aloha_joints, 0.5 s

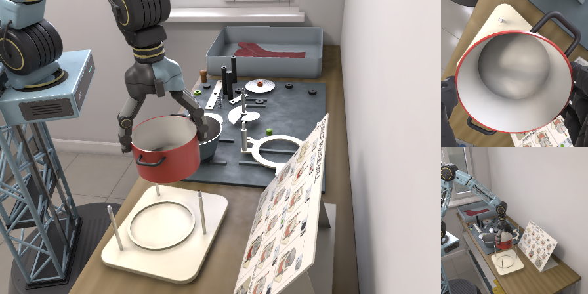R joints 32 18 -20 116 9 48 -69, 430 -415 252, 1 0 -100, 98 22 1, 141, tips 0 -83 176, 30 75 178, 0 81 178, -30 76 178. Torso joints 485. Base. Camera 494 -1170 711, 6 83 -56, 99 -12 -7
[0.554, 0.312, -0.342, 2.018, 0.151, 0.833, -1.201, 0.93, 0.000, -0.083, 0.176, 0.030, 0.075, 0.178, 0.000, 0.081, 0.178, -0.030, 0.076, 0.178, 0.485, 0.000, 0.000, 0.000]

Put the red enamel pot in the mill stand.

[0.621, 0.332, -0.372, 2.013, 0.169, 0.825, -1.232, 0.83, 0.000, -0.045, 0.181, 0.030, 0.052, 0.180, 0.000, 0.057, 0.182, -0.030, 0.052, 0.180, 0.485, 0.000, 0.000, 0.000]
